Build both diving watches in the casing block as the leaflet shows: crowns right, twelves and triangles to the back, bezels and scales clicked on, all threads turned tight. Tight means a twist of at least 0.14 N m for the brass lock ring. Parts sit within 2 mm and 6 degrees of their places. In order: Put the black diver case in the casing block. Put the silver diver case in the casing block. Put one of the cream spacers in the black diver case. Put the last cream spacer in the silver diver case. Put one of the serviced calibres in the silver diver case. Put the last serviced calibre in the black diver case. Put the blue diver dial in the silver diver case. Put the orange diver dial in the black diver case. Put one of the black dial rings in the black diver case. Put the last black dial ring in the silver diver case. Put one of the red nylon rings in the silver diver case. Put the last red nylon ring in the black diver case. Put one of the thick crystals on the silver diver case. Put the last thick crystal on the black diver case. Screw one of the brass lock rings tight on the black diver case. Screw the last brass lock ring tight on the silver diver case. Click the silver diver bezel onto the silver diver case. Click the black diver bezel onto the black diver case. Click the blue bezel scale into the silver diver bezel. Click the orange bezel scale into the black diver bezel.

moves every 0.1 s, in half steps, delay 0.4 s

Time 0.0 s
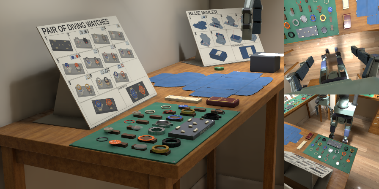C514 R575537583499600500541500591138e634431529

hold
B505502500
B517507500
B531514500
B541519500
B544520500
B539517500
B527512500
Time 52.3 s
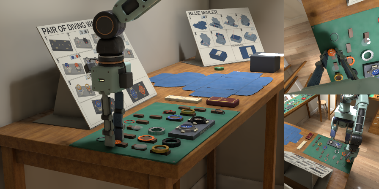C514 R477591530500600500549500587030e550478511

R527462517
R552464532
R572476548
R587490556
R591498557
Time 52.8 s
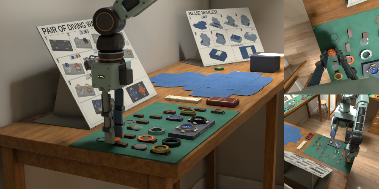C514 R477588530500600500549500587030e551476511

R590498558
R592500559
R593500557
R593500557
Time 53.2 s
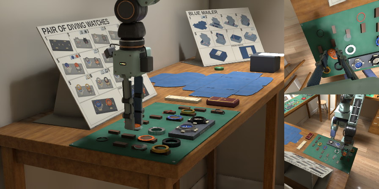C514 R492583540499600500549501587030e559463515

R590498558
R583500553
R575504546
R553508534
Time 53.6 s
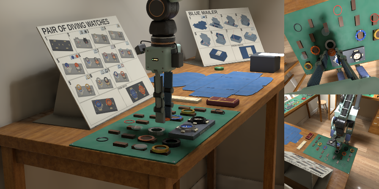C514 R512583553499600500549501587030e568453522

R530510520
R513512507e492506500
R504512501
R500510500
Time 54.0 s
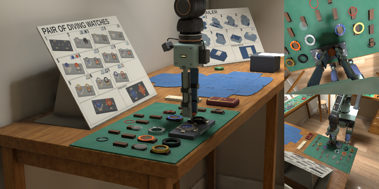C514 R530584564499600500549500587030e575447529

hold
hold
R500500500
hold
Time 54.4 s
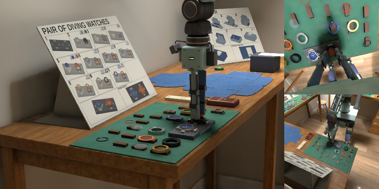C514 R534586567500600500549500587030e575448530

hold
hold
R500500500500498500510
R500500500500498500508
R500500500500500500500
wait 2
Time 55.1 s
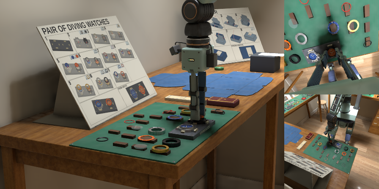C514 R534587567500600500549500587030e574448531

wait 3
R501492502499502502504
R506484510501504502500
R522484528505506505500
R537488549506508508500
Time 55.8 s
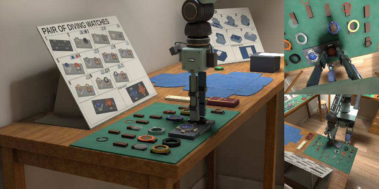C514 R534587567500600500548500588038e574448531

R549494566504510509500
R553498574504508509500
R556500579506508508500
R557502577506510508500
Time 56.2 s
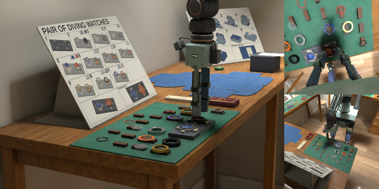C514 R537584571497600503551499586042e577446531

R551510567506510508500
R541516556506510508500
R524520533506508508500
R513520514505506505500
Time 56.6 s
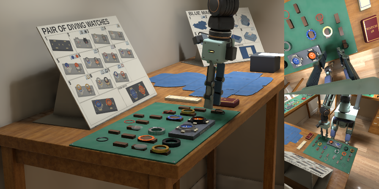C514 R549584587490599507557500582042e584443541

R505512503503504503500
hold
hold
hold
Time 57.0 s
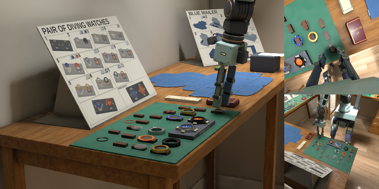C514 R557587598485598512562500578042e590443551

hold
R500502500
hold
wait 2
R498510501
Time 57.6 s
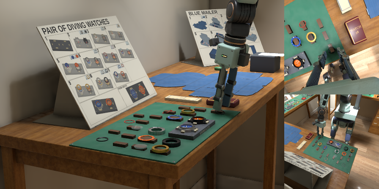C514 R557588598484598513563500577042e591444552

R497520505
R497520505
R497514503
R498508501
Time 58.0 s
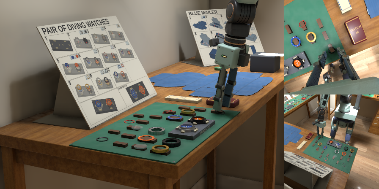C514 R557589598484598513563500577042e591444553

hold
hold
R499502502500500500484
hold
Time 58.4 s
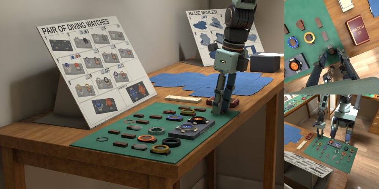C514 R556593599484598513563500578042e589446556

hold
hold
hold
hold
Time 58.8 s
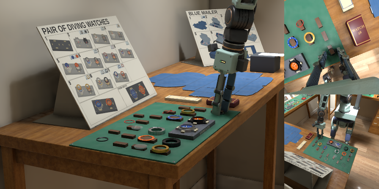C514 R556592599484598512563500578039e589446556

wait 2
R500490500499498498500
R497476495497496495500
R486460482494494492500
R474456464493492488500
R459470444491492485500e466498433
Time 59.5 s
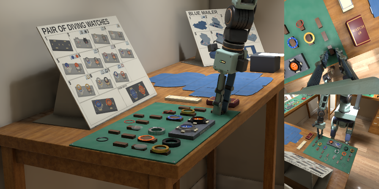C514 R556593599484598513563500578031e589447556

R449488425491492485500e458508440
R443498417491492487500e460512446
R443500417491490487500
R449502425489490487500
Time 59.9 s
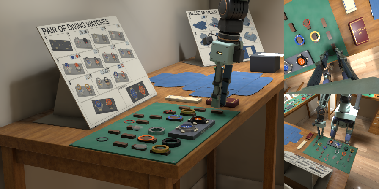C514 R553585595489599508560500580031e587444547

R454504437491492487500
R468508455492492490500
R480510472494494492500
R490512489495496495500
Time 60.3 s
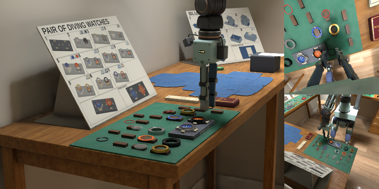C514 R542583578499600501554500584031e578446535

R496510499
R500508500
R500504500
R500502500
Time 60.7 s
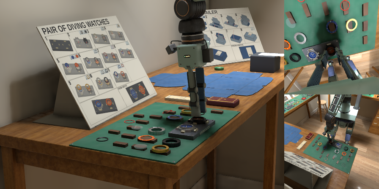C514 R534585567508600496549500587031e572450531

hold
hold
R500500500500500500510
R500500500500500500508
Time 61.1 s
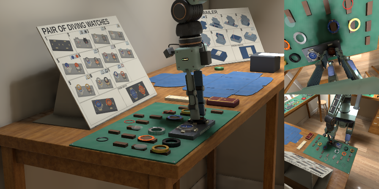C514 R534586567509599495549500587031e570452531

hold
hold
hold
hold
hold
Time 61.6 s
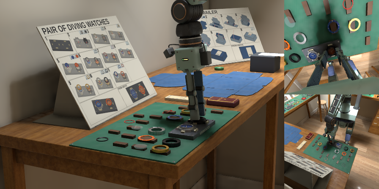C514 R534587567509599495549500587038e570452531

hold
R492492498499504498503
R479484494497512495500
R453486484492528490500
R426494475486542482500
R407500470483548479500
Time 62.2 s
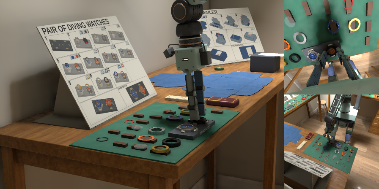C514 R534586567509599494549500587039e570452531

R399504466482550483500
R396504463479552484500
R396504463476552488500
R400506464476552490500
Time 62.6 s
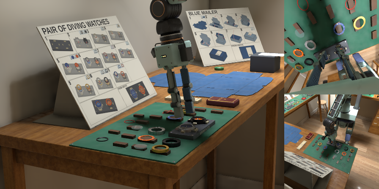C514 R521584563517597484568500573042e564458531

R402504464475552493500
R400504464474552495500
R402506464474552497500
R410508466473552501500
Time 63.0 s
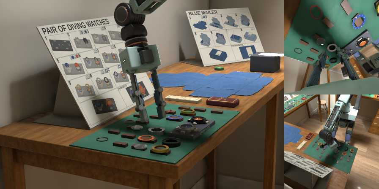C514 R499584555518591463591499543042e552477538

R421512471472552503500
R447516482478546505500
R471520492484536506500
R488512497491520504500
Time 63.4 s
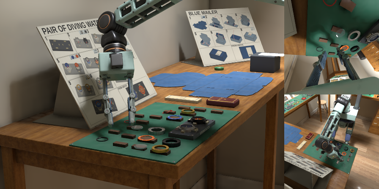C514 R478585547504581442600499506042e547496547

R496504501
R498500501499502502500
hold
R500500500
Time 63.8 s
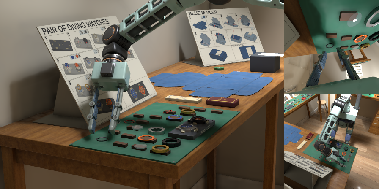C514 R469588543484571432597499477042e548501552

hold
hold
hold
R502510501
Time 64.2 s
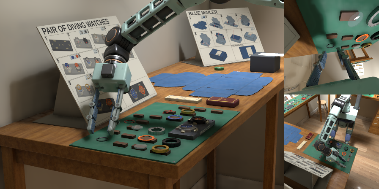C514 R468588543483571432597500475042e548500552

R504518501
R502518501
R500512500
R500508500
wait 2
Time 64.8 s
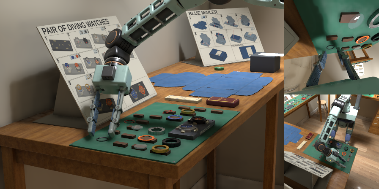C514 R469590543483571432597500475042e548501552

R500502500500500500490
R500502500500500500490
R500502500500500500487
hold
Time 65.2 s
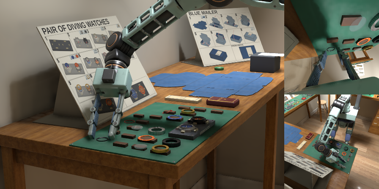C514 R468592544482571431597500475042e548502553

hold
hold
hold
hold
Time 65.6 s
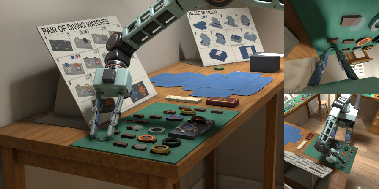C514 R469592544482571431597500475031e548502553

R501500502
R501496504
R504488501e498490491
R507480496
R514480485
R521484476
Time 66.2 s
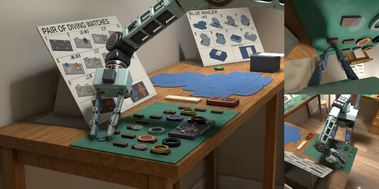C514 R469592544482571431597500475030e548502553

R525492467
R528496464
R529498466
R526500470
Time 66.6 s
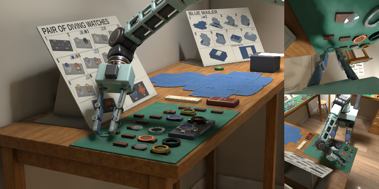C514 R471588542482571431597501475030e549497551

R522502473
R518502480
R512502487
R506502491
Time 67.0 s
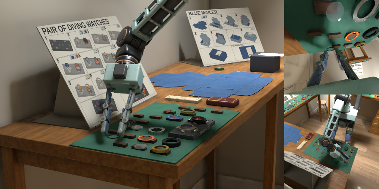C514 R477588535482570431597501475030e550488547

R503506497
R500508500
R500508500
hold
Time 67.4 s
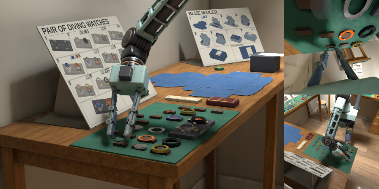C514 R480588530482571431597501475030e551483544

R500502500
hold
hold
hold
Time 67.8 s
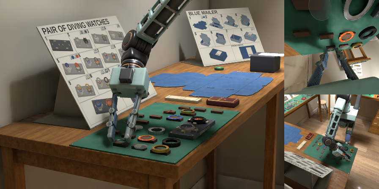C514 R480590530482570431597500476030e551484544

R500500500500500500512
hold
hold
hold
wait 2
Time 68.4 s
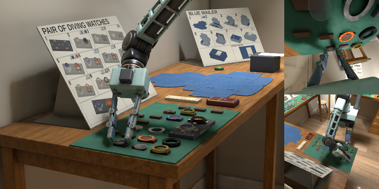C514 R480590530482570431597500476035e551484544

R498498499511482499500
R494494500521462497500
R493492496535442499500
R495492497545428501500
R495488497547420508500
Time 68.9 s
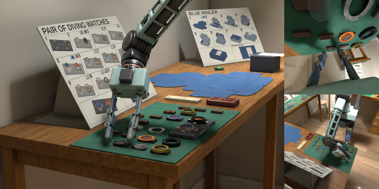C514 R481590530483571432597500477043e551484544

R499490498547418516500
R502494499543418524500e510458405
R505498497540420529500
R505500497534428529500
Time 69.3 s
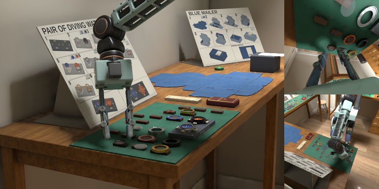C514 R479588530510588453597501523043e547489535

R507500498526438527500
R504500499514464516500
R502500499505488505500
hold
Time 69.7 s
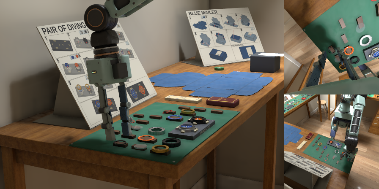C514 R479587529509599490567501574043e548482516

hold
hold
hold
hold
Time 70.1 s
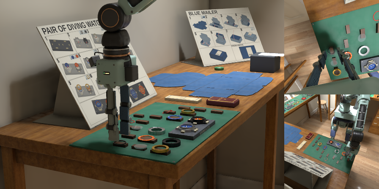C514 R480587529500600500549500587043e553473509

R500502500
hold
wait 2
R500510500
R500518500
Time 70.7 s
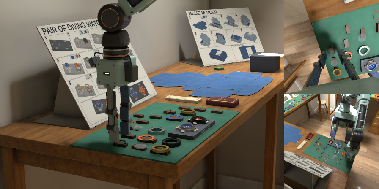C514 R480587529500600500549500587043e553473509

R500520500
R501514498
R501508498
hold
hold
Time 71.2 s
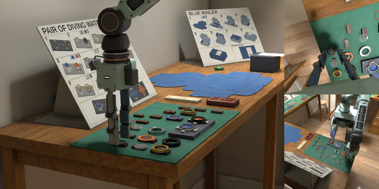C514 R480590529500600500549500587043e552474509

hold
R499500502500500500484
hold
R500500500
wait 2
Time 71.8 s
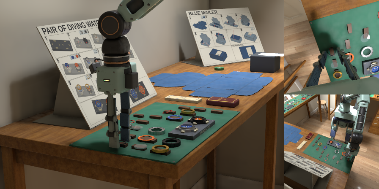C514 R480591528500600500549500587043e552475509

hold
hold
hold
R500490500
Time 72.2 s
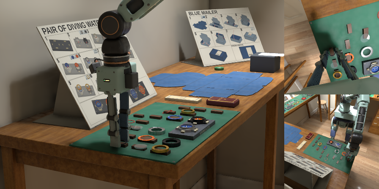C514 R480591529500600500549500587031e552476509

R504478501
R520466509
R543462519
R566472532
R583488538
R588498541
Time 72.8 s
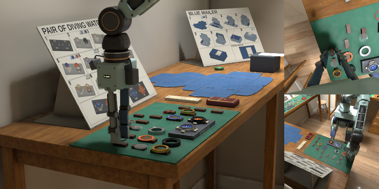C514 R481588529500600500549500587031e553474509

R588498541
R590498542
R587500539
R580502535
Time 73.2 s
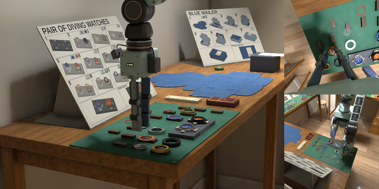C514 R496583536499600500549500587031e561462512

R567504530
R546508522
R526510513
R511512505
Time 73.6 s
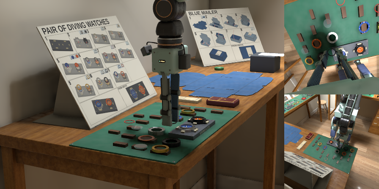C514 R515584545499600500549500587031e569452517

R504512501
R500508500
R498504499
R498502499
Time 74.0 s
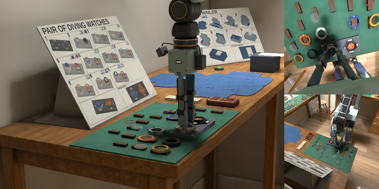C514 R524585549500600500549500587031e573449520

hold
hold
R500502500500500500510
R500500500500500500508
hold
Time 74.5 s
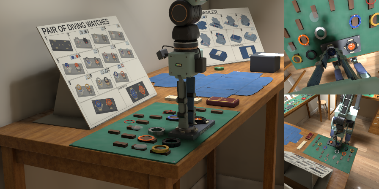C514 R524587549500600500549500587031e572450520

hold
hold
hold
hold
R499494502501504498503
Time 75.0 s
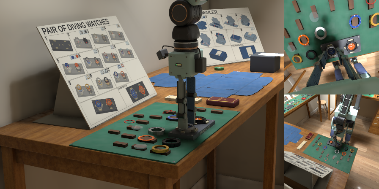C514 R524587549500600500549500587039e572450520

R495488505497514495500e494504492
R481486516489544487500
R468490529481574479500
R454498542473588476500
R446500550468590481500
R444502556466590489500
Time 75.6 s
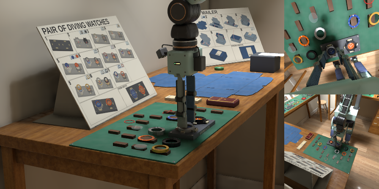C514 R524586549502600499553500585042e571450519

R444504558464590495500
R444506556463592501500
R447506554463592507500e508534583
R449504553465592514500
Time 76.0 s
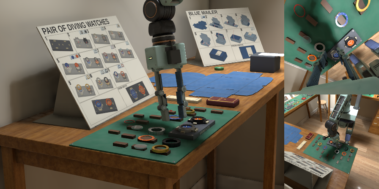C514 R515584557511597476592499540042e560463530

R450504551468592519500
R451504547473592524500
R457506540478590527500e531476531
R467510531482586528500e532476527
